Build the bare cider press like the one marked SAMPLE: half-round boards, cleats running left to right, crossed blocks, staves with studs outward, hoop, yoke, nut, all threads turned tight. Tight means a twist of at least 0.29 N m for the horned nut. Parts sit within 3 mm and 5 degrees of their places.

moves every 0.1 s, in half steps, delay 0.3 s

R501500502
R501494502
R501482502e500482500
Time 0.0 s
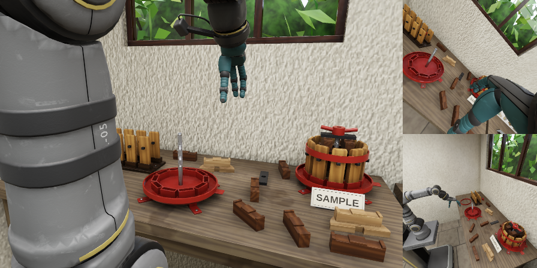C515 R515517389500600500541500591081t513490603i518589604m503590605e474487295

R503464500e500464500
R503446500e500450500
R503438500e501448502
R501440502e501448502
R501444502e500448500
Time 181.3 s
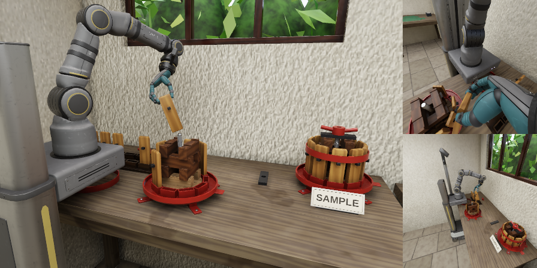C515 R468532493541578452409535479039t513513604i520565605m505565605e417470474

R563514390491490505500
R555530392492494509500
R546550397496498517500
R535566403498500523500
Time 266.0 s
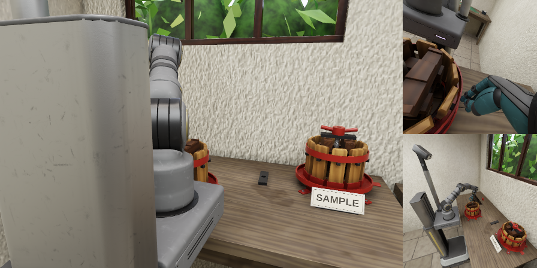C515 R456575482534594497429523433000t514543600i522544606m504534601e475496433

R512500495
R512500495
R510498496m500506504
hold
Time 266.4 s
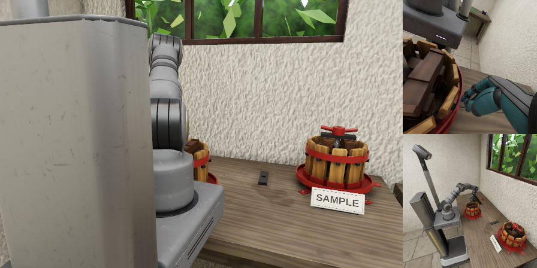C515 R457575481534594498429523433000t514542600i522544606m504535601e476495433

R507500496t497495502
hold
hold
R507500496
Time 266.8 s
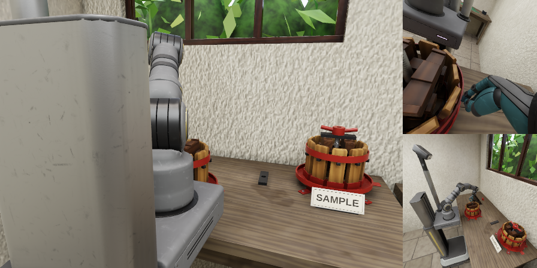C515 R457575481533594498429523433000t514542600i522544606m504535601e476494432

R509500495t497495501
hold
hold
Ri501502501
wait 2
R509500495t496495501
R510500494i502502500
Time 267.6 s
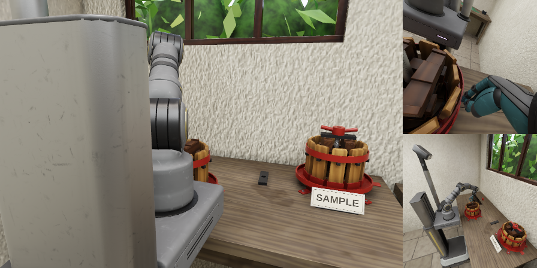C515 R457575481533594498429523433000t514542600i521544606m504534601e477494432

hold
Rt496495501i502503500
hold
Rt496495501
hold
R509496495i503504501
R506480498
R503460500500502500500t495495501i503505501
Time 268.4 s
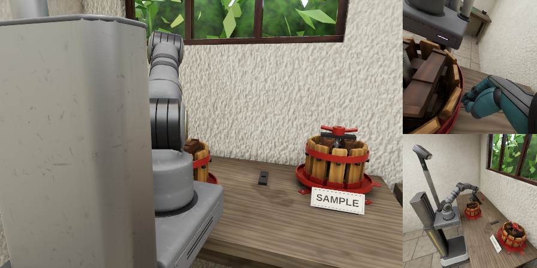C515 R458575481533594498429523433000t514540599i521543606m504533601e477494432

R501446504501512502500
R504444507501524502500
R516452510503548503500i501503500
R529462512504572505500
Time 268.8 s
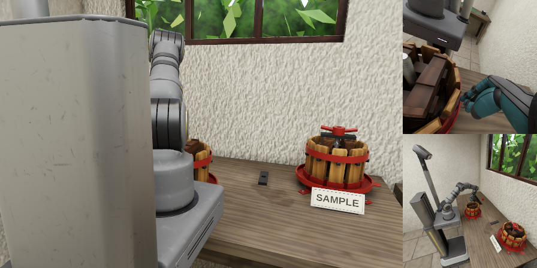C515 R458571481533594498429523434000t514540599i523545606m504533601e477493431

R542470512505588503500i501502500m499508504
R547476512505596503500
R550480509508598503500
R551484506508598503500i501503500
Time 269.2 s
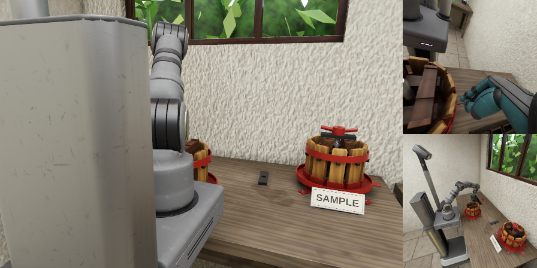C515 R460564482531595492415523453000t514540599i523545606m504533601e480489428

R552488505508598501500
R552490505507596499500t496495501
R552492505509598498500i500502500
R551494504509598498500
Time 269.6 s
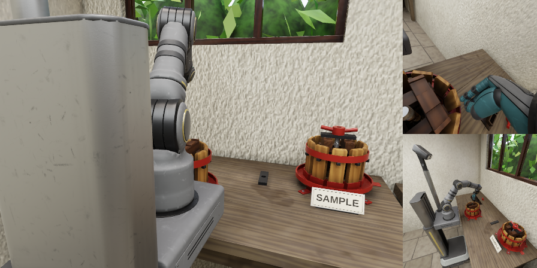C515 R469560484519596480404522516000t513540599i523544606m504534601e485481421

R551498501507598496500
R551500501506596495500
R554502501508596493500t496487502i501502500m500505503
R554502501506596492500
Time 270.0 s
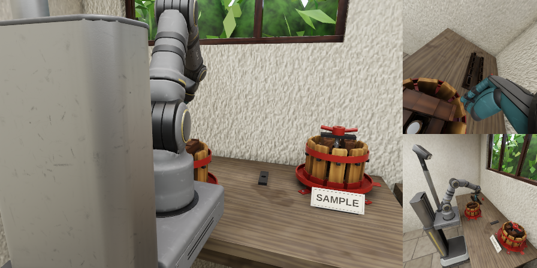C515 R477559484506597477430521568000t513539599i522543606m504538603e486474411

R552504500505598493500t496488502
R548506501503596492500t499494502i501502501
R544506502502588493500t501498502m501500500
R538508501502576493500t502496502i500501500m501501500
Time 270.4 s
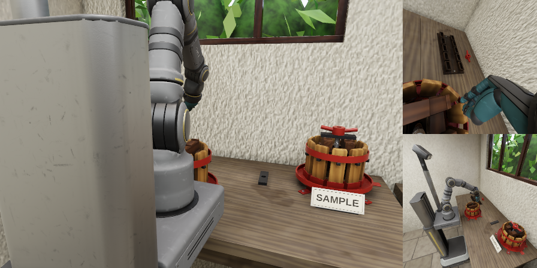C515 R485559485498598479473520594000t510531600i521542605m503541605e483470403

R534508500500566494500t503509498i497494498m500495497
R531512499500558494500t504521492i495488495m499490493e468508512
R528518499499552496500t505529487i495485493m499486491
R524526500499544496500t503522490
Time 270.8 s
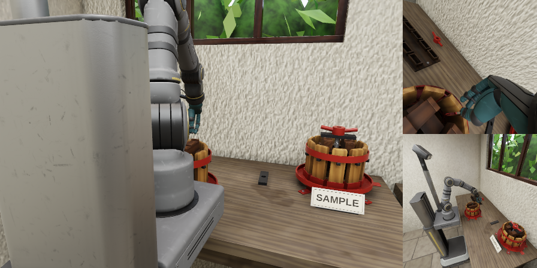C515 R493561485491598484531518593006t510524603i522543606m504543605e479469401

R517538501499530496500t502513495i498493497m498494497
R508544501t501505498i501496498m498498499
R503534500t500498500i501500500m499501501
R503516500500502500500t499493502i500505502m499503502
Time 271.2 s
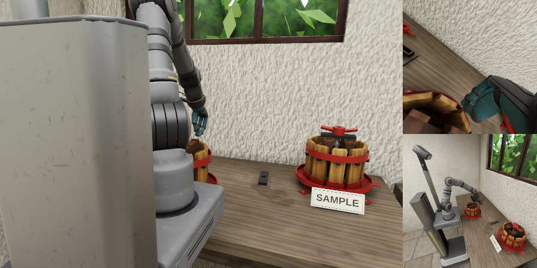C515 R497564485489598486557518580000t512535600i517538604m505537602e474471404

R502504499i501502501m500502502
Rt501499501i500499500m500499501
Rt501502500i500499500m500499499
Rt501505499i498496498m500497498
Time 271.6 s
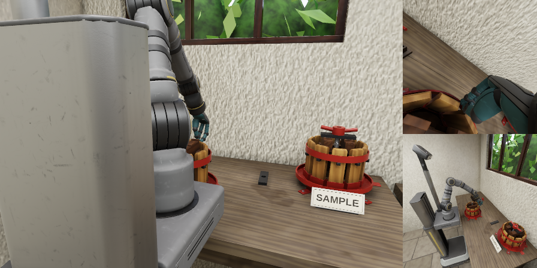C515 R498569485490599486561517577000t512531601i520539604m504539604e472473408

R503504500t501505499i498496498m500497498
R503508500t501505499i498496498m500497499
R503512500t501507499i499497499m500497499
R501514502t502508498i499497498m500497498
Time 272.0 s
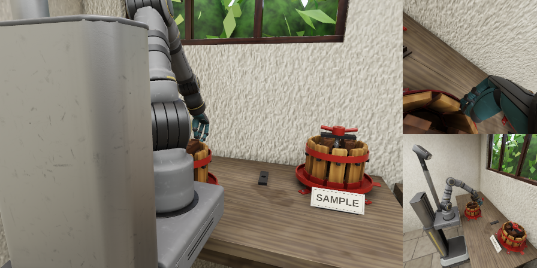C515 R498569485489599486561517577000t512531602i520538604m504539604e472473408

R501512502t502509498i498496498m500496498
Rt502509498
Rt502509497i497498499m501497498
R502502499t502510496i497494497m500495497
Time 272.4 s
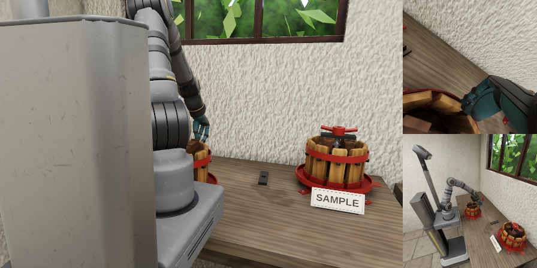C515 R498571485489599486561517577000t512533602i520537604m504537603e472474409

Rt502511496i497493497m500494497
Rt502512495i497492496m498493496
R501494502t502513494m498493496
R500476500t502514494i496492496m498492496
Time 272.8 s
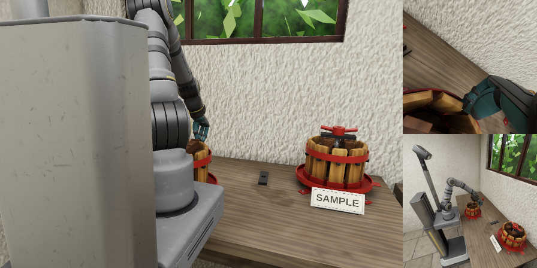C515 R498572485489599486561517577000t513534602i520537604m506537604e472474409

R503458500501498502500t502515493i496491495m498492495
R506444498500494503500t502516493i496489495m498492495
R512446495501484504500t503517492m499495495
R521464490502466511500t502511495i499494497m499498497
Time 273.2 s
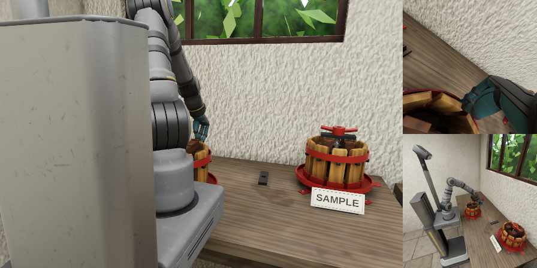C515 R498571485489599486561517577000t513535602i519538604m505536604e472474409

R532486485503448516500t500503498i500500499m499501499
R544502480501434520500t500494501i501504501m500504502
R548512482501426523500i500503501
R548518482500420524500
